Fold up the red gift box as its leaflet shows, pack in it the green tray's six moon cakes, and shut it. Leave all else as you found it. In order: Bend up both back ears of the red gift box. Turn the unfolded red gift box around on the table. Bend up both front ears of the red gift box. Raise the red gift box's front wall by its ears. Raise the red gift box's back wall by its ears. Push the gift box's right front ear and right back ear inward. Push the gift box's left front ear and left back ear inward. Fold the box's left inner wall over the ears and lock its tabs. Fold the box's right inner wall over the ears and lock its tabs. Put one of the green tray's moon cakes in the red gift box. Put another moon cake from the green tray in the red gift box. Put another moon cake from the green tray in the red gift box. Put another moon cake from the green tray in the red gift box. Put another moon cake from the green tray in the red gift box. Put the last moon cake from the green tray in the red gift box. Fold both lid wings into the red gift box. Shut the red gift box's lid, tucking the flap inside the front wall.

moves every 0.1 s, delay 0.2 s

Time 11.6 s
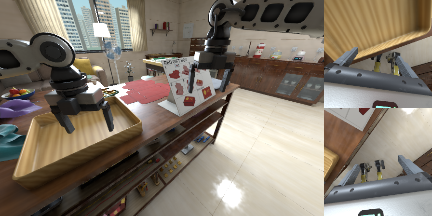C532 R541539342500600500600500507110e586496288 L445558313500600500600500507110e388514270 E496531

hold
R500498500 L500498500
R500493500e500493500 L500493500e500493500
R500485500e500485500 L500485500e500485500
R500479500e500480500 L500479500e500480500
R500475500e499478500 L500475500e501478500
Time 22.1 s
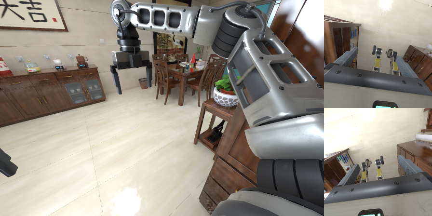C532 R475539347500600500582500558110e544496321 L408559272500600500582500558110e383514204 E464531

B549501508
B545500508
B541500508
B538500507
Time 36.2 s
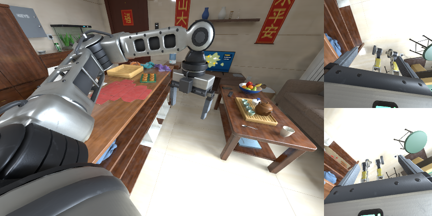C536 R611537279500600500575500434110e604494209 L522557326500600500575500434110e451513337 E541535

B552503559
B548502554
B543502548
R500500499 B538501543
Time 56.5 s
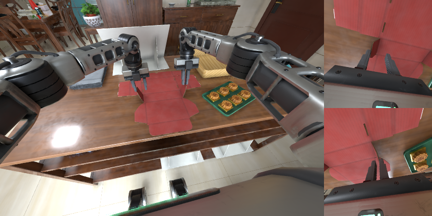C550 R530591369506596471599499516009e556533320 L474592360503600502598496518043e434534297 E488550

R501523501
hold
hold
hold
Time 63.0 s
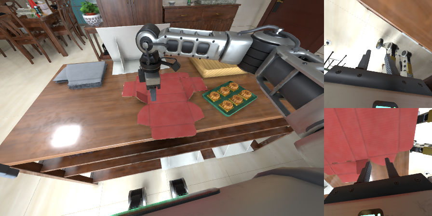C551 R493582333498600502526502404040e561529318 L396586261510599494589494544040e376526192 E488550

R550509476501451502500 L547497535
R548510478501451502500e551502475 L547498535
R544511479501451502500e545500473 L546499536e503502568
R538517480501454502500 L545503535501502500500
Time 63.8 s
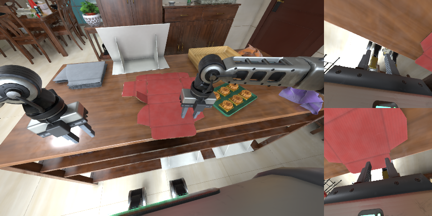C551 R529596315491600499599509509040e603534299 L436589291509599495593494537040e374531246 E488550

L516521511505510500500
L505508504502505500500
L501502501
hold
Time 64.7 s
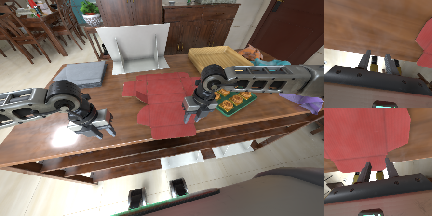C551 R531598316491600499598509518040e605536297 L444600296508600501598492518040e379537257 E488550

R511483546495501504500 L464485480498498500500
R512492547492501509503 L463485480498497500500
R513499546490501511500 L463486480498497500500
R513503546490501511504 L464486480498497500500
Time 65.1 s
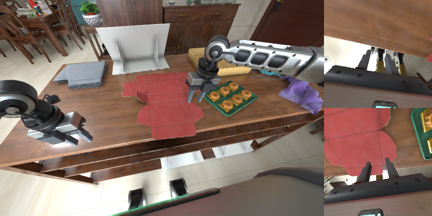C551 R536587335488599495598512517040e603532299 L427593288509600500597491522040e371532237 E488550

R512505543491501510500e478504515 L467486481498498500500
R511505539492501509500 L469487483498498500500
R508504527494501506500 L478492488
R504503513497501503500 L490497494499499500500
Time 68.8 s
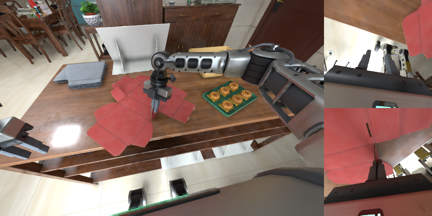C551 R490598325483595475582500443002e568537316 L406584276510599497596492528040e370528212 E488550

R483500490500524500500
R482500494500524500500
R481500498500524500500
R481500501500524500500
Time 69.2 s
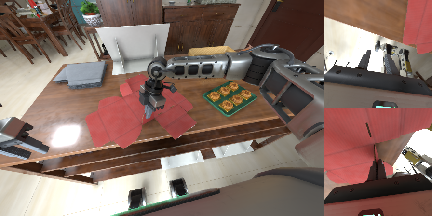C551 R482598319474595483555500417002e567537316 L406584276510599497596492528040e370528212 E488550

R481500504500524500500
R480500506500524500500
R480500508500525500500
R480500510500525501500
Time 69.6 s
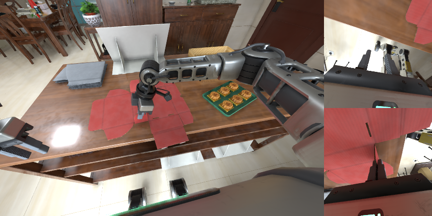C551 R474598319470595494522500402002e562537317 L406584276510599497596492528040e370528212 E488550

R480500512500524501500
R479500512500524500500
R478500512500524500500e475497499
R479500513500524500500e474496498
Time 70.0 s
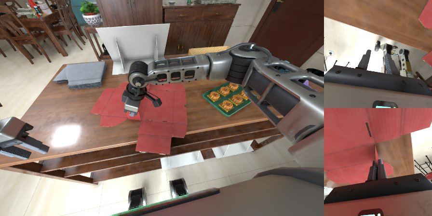C551 R465598323469595505485500401002e553537318 L406584276510599497596492528040e370528212 E488550

R481500515500524500500
R483500516500524500500
R485501518500524500500
R488501520501525500500
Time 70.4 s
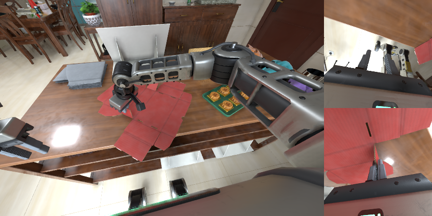C551 R456598329474595515450500413002e542536317 L406584276510599497596492528040e370528212 E488550

R492501523501525500500
R495500526500524500500
R498500529500524500500
R501501530500524500500
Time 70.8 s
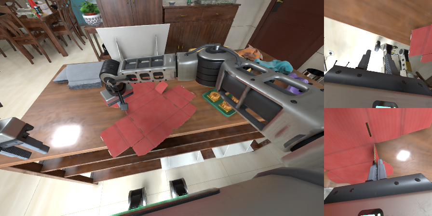C551 R451598338481595524422500438002e532536315 L406584276510599497596492528040e370528212 E488550

R502501530501523500500
R503502528501521500500
R502502518500513500500
R501502507500506500500
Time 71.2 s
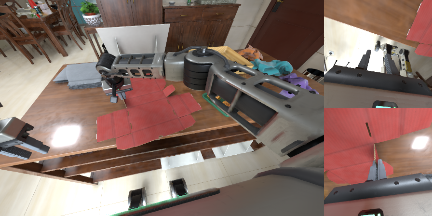C551 R450598351491595529405500470002e523537311 L406584276510599497596492528040e370528212 E488550

R501502502
hold
hold
R500502501500499500524
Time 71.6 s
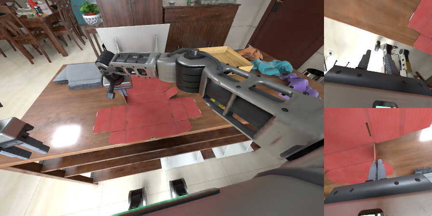C551 R451598355495595530402500483002e519537309 L406584276510599497596492528040e370528212 E488550

hold
hold
R500500499
R499496498500500500514
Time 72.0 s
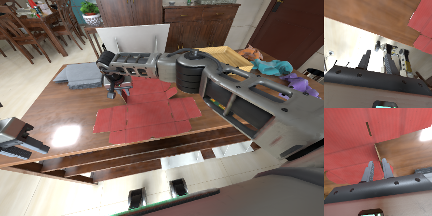C551 R451599356495595530402500482026e519537309 L406584276510599497596492528040e370528212 E488550

R493479497499500498500
R490463494497498495500
R504466489495484494500
R524479486494469494500
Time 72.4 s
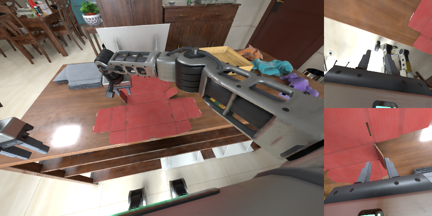C551 R450595355496595530402501482040e517535308 L406584276510599497596492528040e370528212 E488550

R539488484493460494500
R545492480491454493500
R547493479491452492500
R548494479491451492500
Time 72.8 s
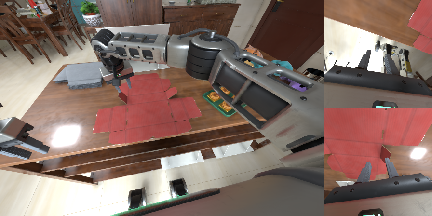C551 R458584349495598520416507446040e528529314 L406584276510599497596492528040e370528212 E488550

R548496479492451493500
R549498478493451495500
R549502477497451497500
R549506477500451500500 L502500501
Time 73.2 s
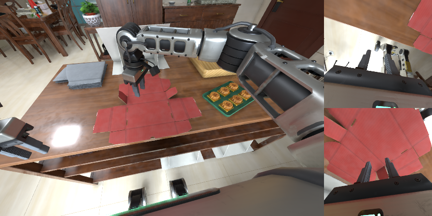C551 R478581340497600505475504403040e549528318 L406584276510599497596491528040e371528212 E488550

R550509477501450501500 L516502508
R550510477501450502500 L532504517
R549510476501450502500 L539505522
R549509476501451502500 L540505523e502503550
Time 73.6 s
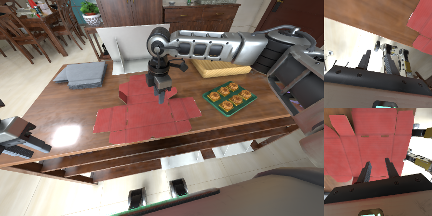C551 R499583330496600502547504412040e572529316 L409585277510599497596491528040e370529215 E488550

R545510478501451502500 L540506522e507502551
R541514479501452501500 L540508522
R534529481501458501500 L538515521502502500500
R526543483502466500500 L535522519503505500500
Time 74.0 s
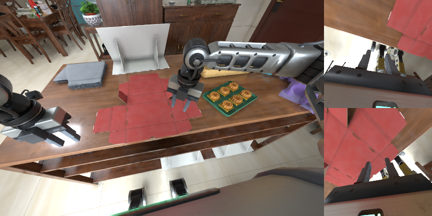C551 R520586320492600500594508467040e595531306 L426587287509599496596492528040e371530236 E488550

R515533488501479500500 L531526517504507500500
L527526516504506500500
R501501500500499500500 L517518510503504500500
L507509504
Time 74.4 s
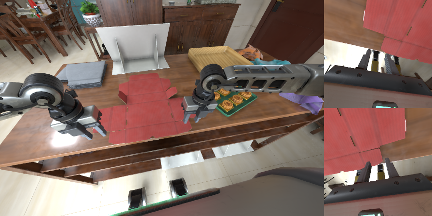C551 R531600313491600498598509516040e605536297 L441595295509600499597492522040e378535254 E488550

L502502501501501500500
hold
hold
R498512500e496501503 L500512500
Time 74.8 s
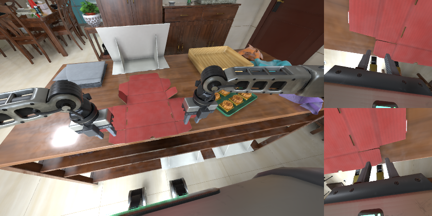C551 R531600313491600498598509517040e605536297 L446600298509600502598491518040e381538260 E488550

R497523499 L501524501
R497521499 L502522501
R498513500 L503512500
R497506499 L503505500
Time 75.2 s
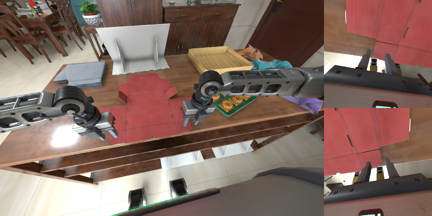C551 R530606313491600498598509517040e604538297 L447606298509600502598491517040e381540260 E488550

R496503499 L504503501
R493503498 L507503501
R491503498 L509503502
R492502498 L508502501
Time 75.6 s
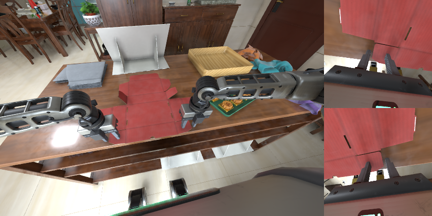C551 R530609313492600499598508517042e603539299 L447609299507600502598492517042e382541261 E488550

L506502501
R496500499 L504500501
R496499499500500503500 L504499501501500497500
R496495499500500510500 L503495500503500490500
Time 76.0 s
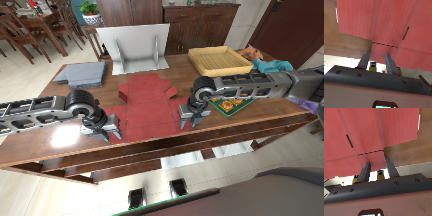C551 R528609313493600499598507517042e601539300 L449609299507600501598493518042e383542263 E488550

R497492499499500518500 L503492500505500483500
R497488499498500525500 L504488500508500476500
R496486499498501529500 L505486500509499472500
R494484499500502529500 L505484501510498473500
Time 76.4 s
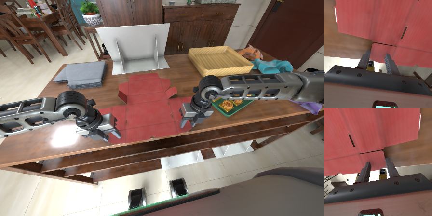C551 R528607313481598498597519517042e607539295 L449607299518598505597481518042e380541256 E488550

R492485498501502527500 L507485501510498475500
R490491497502504527500 L510491501511496476500
R489498497503506525507 L511498502512494478500
R488500498502504517500 L512500502508496485506
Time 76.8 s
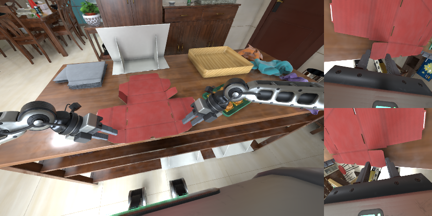C551 R528601313446584499583554515043e619537279 L449601299552584518583446515043e372540237 E488550

L514499502503499491500
R486500497499500506500
hold
hold
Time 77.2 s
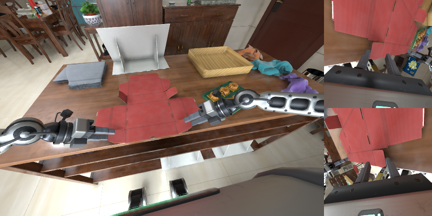C551 R529601313431572506572568512044e622535272 L448601299563572529572432513044e371540229 E488550

hold
R486492496499499503500 L514492501501501497500
R485483496500499499500 L515484501500501500500
R481482495501499496500 L519482502499501504500
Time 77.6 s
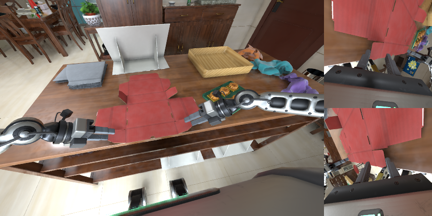C551 R529600313431572506572568512044e622535272 L448600299563572529572432513043e371540229 E488550

R478485494501499493500 L522485503498500507500e503499525
R476488494501499492500 L525488503498500509500e506500533
R475493494501500491500 L526493503498501509500e509501538
R474498494501500490500e477504536 L527497503498501509500e512504541
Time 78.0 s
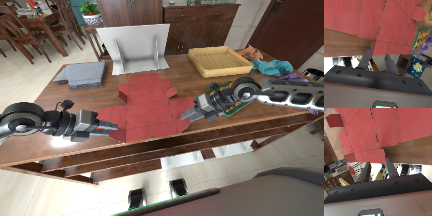C551 R523592312439579507579560515041e621535275 L454592300555579528579440514041e371538234 E488550

R477501495500500492500 L523501503498500508500
R496500498499500500500 L504500500499500500500
R516499501497500509500 L485499495500500491500
R525504502497500514500 L476504493502500485500
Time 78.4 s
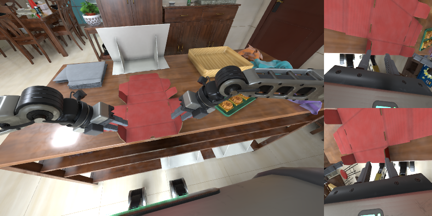C551 R515588311450586509586548516040e612535289 L462588301544586526586452514040e376538250 E488550

R527510503497500516500 L474510493503500484500
R526514504497500515500 L473514494503500485500
R524513504498500513500 L476513495503500487500
R516509503500500509500 L484509497502500492500
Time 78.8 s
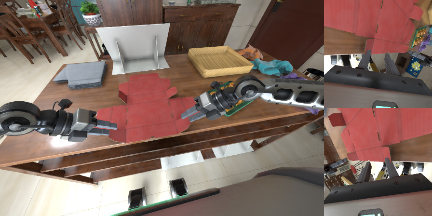C551 R526591312434575505575565513040e621534274 L452591298561575528574435513040e371537233 E488550

L494504499501500497500
R501501500 L499501500
hold
hold
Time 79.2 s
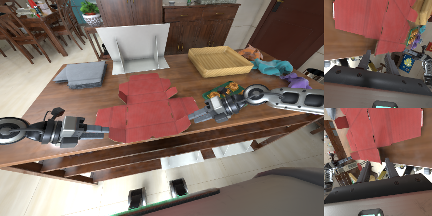C551 R531594313426567505567573512040e624532267 L446594297568567530567427512040e370536224 E488550

hold
R491511499499500502496 L511511502500500498496
R481521498499500503484 L520521504501500497484
R478522497500500500500 L522522505500500500500
R480517496501500496485 L520517504499500504485
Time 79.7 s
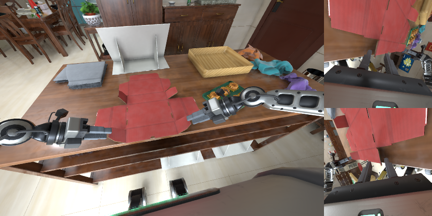C551 R528598312425566504566574512025e623533269 L449598298569566530566426512025e370537226 E488550

R486511497501500494500 L515511503499500506500
R492506499501500495491 L509506502499500505492
R496503499
L502502500
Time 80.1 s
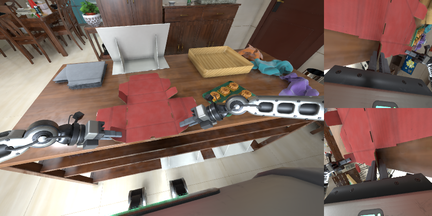C551 R521604311429570505570570513003e619538276 L457604300565570529570430512002e372543234 E488550

L502502500500500500500
hold
hold
R498500502488500497500 L501499503488499498500
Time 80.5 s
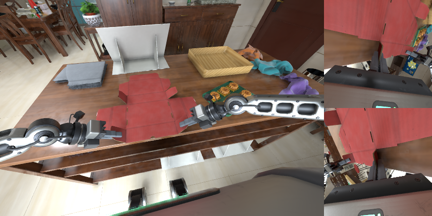C551 R521604311429571505571570513002e619539277 L457604300564571529571431513002e373543236 E488550

R497496504475500495500 L501496505476499495500e505498524
R497495505470501497500 L500495506471499492500e507501526
R498496505469502500500 L500495507471498489500
R498496506469504501500e485505520 L500496507472496488500
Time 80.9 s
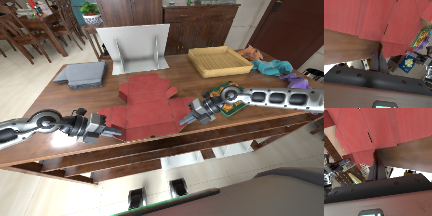C551 R521602313432573489573568497002e617539282 L457602301567573514568432528002e373543240 E488550

R497497507470506502500 L500496508474493488500
R497498507472509502500 L500497508475490488500
R498499507473513501500 L499498509475486489500
R498500508474517499500 L499499509476483491500
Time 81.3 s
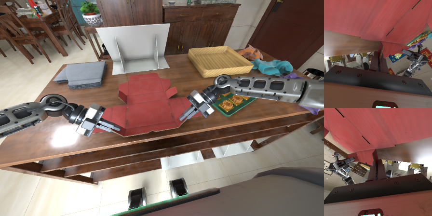C551 R521600316429560464570561464003e611542289 L456600304579561490554439558003e377546248 E488550

R498500508475519498500 L499500508477481492500
R498501507477521497500 L499500507478479495500
R498501506479523495500 L499501507478477497500
R499502505480523492500 L500501505478476500500e494492490
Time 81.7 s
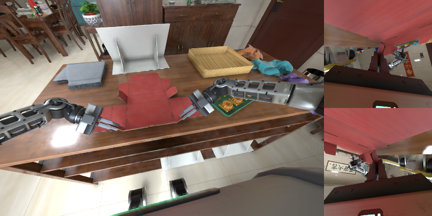C551 R521599319420545461558541430005e608545291 L454599307589545491530458586005e379550250 E488550

R498502504480522490500 L500502504478477502500e493488491
R498501504480521489500 L501501504478479503500
R498501503479520488500 L501501504477480504500
R497501503478518489500 L501501505475482503500
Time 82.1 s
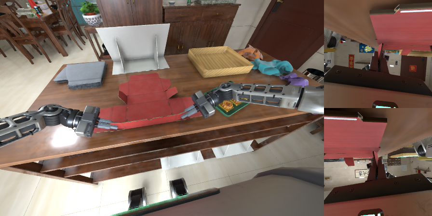C551 R521600321414545474534512407003e611544288 L453600308590544506499488599003e376547246 E488550

R497502503476515490500e497492506 L501502505474486501500
R497502505474509490500 L501502506473491499500
R497503507472504491500 L501502507471495498500
R496504507471502493500 L501503508470498497500
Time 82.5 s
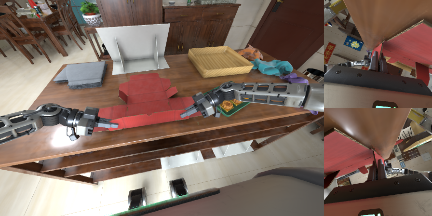C551 R521601323415549479510475404003e612541287 L453601310587549509476525594003e376544246 E488550

R497503506475501494500 L501503507475500497500
R498500500498499499500 L502500500497501500500
R499497494522498504500 L503497494521502504500
R500496490533497507500e521492479 L504496490533503506500
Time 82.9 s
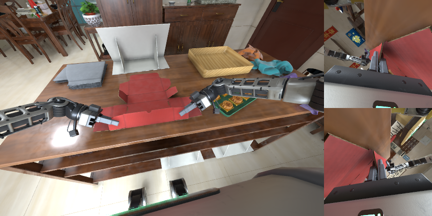C551 R521602325419546464504442418002e605543295 L452602313589546495475557578002e380545255 E488550

R499497490534495507500 L504497491534505506500
R499498492532491507500 L503498493533509506500e493497481
R499498494530486506500 L504498495530514506500e497498491
R497498497524479503500 L504499498523522506500e503502508
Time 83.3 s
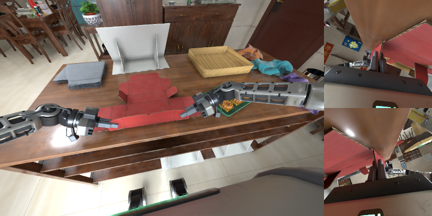C551 R521601322415550482512486402002e613540287 L453601310585550513477514596002e375544245 E488550

R496499499517471499500 L504499501516529507500e509502525
R494499501513467496500 L505498504511533508500
R493498502512467495500 L505498504509533509500
R493498502511467493500 L506498504508533510500
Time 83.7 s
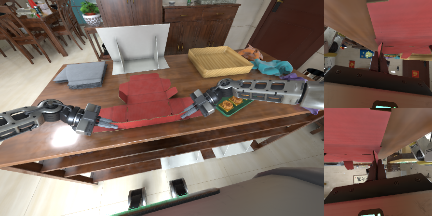C551 R521600321422554470546518413002e611541289 L453600309584554499513482598002e376545247 E488550

R492498502510467492500 L507498504506533511500
R492498501508468491500 L508498504504532511500
R492498501507468491500e457491528 L508498504503532511500e533488542
R491498500505468490500e454490525 L508498503502532512500
